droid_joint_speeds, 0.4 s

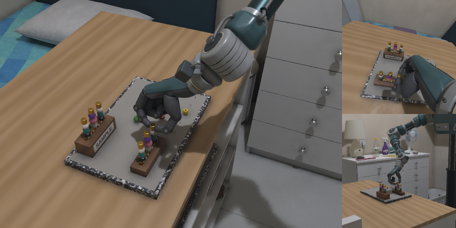R joints 61 34 -109 93 6 -44 126, 533 -18 74, 7 40 -91, 98 -18 0, 4, tips 18 32 107, 19 58 108, 6 44 69, -10 41 61, -22 40 55. Torso joints 871. Base. Camera 276 401 571, 33 -66 -68, -90 -45 -1

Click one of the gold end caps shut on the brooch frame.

[0.09, 0.08, -0.10, -0.01, -0.24, 0.42, -0.13, 0.83, -0.003, -0.014, 0.000, -0.005, 0.024, 0.000, 0.000, 0.000, 0.011, 0.000, 0.000, 0.005, -0.001, 0.000, 0.005, -0.001, 0.000, 0.000, 0.000]
